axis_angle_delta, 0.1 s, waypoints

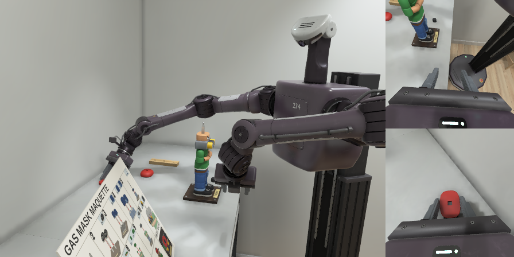R 715 -403 18, 57 40 -72, 58 -82 0, 49. L 358 76 142, -34 -61 -72, -87 49 0, 55. Base. Camera 764 897 536, -30 -93 -22, -95 30 3

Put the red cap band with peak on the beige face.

right position: 0.0 -0.1 0.2; rotation: -0.94 -0.16 -0.32 0.5; gripper: 3.9
left position: 0.0 0.0 0.0
base: 0.0 0.0 0.1
